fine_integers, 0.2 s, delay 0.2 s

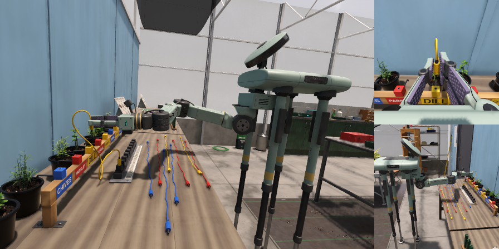R 926 279 1040, 100 2 -8, 2 -100 0, 12. Base. Camera 682 1023 1174, -14 -98 -16, -99 13 8
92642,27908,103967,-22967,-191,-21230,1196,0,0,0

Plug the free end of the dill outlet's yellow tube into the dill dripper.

93201,28107,99639,-22317,-356,-21706,0,-1,6,-1
